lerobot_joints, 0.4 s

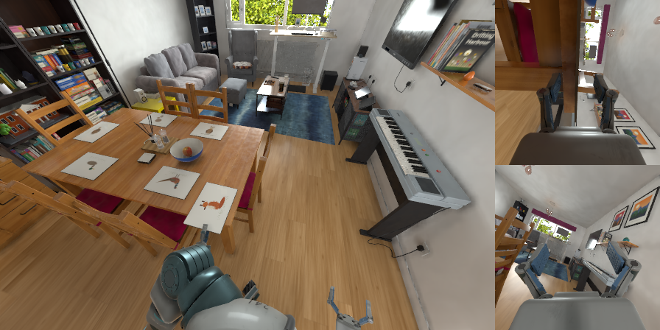R joints -22 -1 4 108 -39 56 -159, 373 -144 186, 66 48 58, 28 -87 40, 96. L joints -45 -4 25 102 38 33 -107, 175 499 4, 76 65 0, 0 0 100, 58. Torso joints 363. Base. Head 45 46. Camera 61 58 928, 49 49 -72, 70 -71 0
{"right_j1.pos": -21.7, "right_j2.pos": -1.1, "right_j3.pos": 3.6, "right_j4.pos": 107.9, "right_j5.pos": -38.7, "right_j6.pos": 55.5, "right_j7.pos": -159.0, "right_grip.pos": 100, "left_j1.pos": -45.1, "left_j2.pos": -3.9, "left_j3.pos": 24.9, "left_j4.pos": 102.1, "left_j5.pos": 37.8, "left_j6.pos": 33.3, "left_j7.pos": -106.7, "left_grip.pos": 60, "t1.pos": 362.8, "forward.pos": 0.0, "left.pos": 0.0, "turn_left.pos": 0.0, "pan.pos": 44.8, "tilt.pos": 45.8}

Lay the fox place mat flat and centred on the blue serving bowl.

{"right_j1.pos": -21.7, "right_j2.pos": -1.1, "right_j3.pos": 3.7, "right_j4.pos": 107.9, "right_j5.pos": -38.7, "right_j6.pos": 55.6, "right_j7.pos": -159.0, "right_grip.pos": 100, "left_j1.pos": -43.9, "left_j2.pos": -3.5, "left_j3.pos": 25.6, "left_j4.pos": 101.9, "left_j5.pos": 38.1, "left_j6.pos": 32.0, "left_j7.pos": -107.0, "left_grip.pos": 60, "t1.pos": 362.8, "forward.pos": 0.0, "left.pos": 0.1, "turn_left.pos": 0.0, "pan.pos": 44.8, "tilt.pos": 45.8}
